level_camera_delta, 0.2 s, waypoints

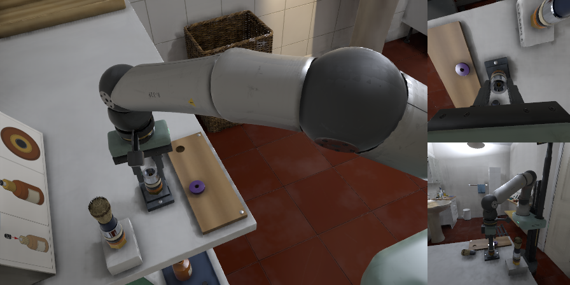R -169 562 451, 0 100 0, -96 0 -26, 32. Camera 636, -5 73 69, 100 6 0

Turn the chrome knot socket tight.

R500501500500551500469
